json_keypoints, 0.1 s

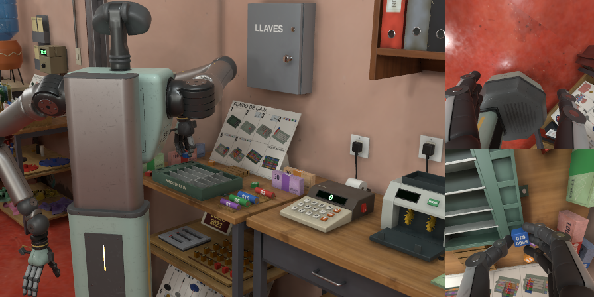R 630 -74 892, 10 -5 -99, 70 72 4, 24, tips 0 -19 145, 23 14 146, 0 22 147, -23 13 146. L 134 371 508, 0 0 -100, 97 -25 0, 126, tips 0 76 145, 23 -74 147, 0 -74 147, -23 -74 147. Base. Camera -1549 -560 1518, 95 14 -26, 15 -99 0
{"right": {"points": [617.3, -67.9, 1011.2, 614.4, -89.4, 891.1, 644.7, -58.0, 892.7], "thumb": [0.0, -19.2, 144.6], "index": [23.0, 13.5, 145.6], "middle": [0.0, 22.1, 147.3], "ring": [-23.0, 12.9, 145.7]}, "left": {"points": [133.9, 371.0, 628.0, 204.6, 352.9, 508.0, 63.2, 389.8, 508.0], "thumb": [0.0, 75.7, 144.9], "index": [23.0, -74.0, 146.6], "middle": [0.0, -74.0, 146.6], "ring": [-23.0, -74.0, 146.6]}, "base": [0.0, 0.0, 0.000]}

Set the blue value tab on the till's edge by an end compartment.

{"right": {"points": [616.9, -78.2, 999.4, 617.9, -93.9, 879.5, 638.3, -73.4, 880.5], "thumb": [0.0, -12.2, 142.6], "index": [23.0, 14.5, 145.6], "middle": [0.0, 9.1, 143.3], "ring": [-23.0, 11.2, 145.2]}, "left": {"points": [133.9, 370.7, 628.2, 204.6, 352.6, 508.1, 63.3, 389.5, 508.3]}, "base": [0.1, 0.0, 0.000]}
